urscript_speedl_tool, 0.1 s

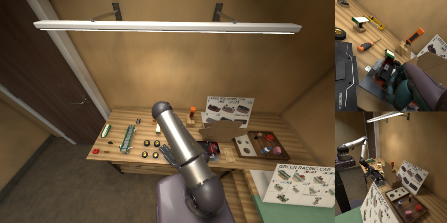R 184 838 349, 0 100 0, 4 0 100, 4, tips 18 32 107, 19 57 109, 7 45 63, -10 43 56, -22 42 51. Base. Camera 927, 0 73 68, 100 0 0

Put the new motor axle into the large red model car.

speedl(in_tool([0.000, 0.000, 0.000, 0.00, 0.00, 0.00]), a=5)
rq_move(229)
set_thumb([0.001, -0.014, 0.001])
set_index([0.001, 0.023, 0.001])
set_middle([0.000, 0.000, 0.000])
set_ring([0.000, 0.000, 0.000])
set_little([0.000, 0.000, 0.000])
set_base([0.000, 0.000, 0.00])
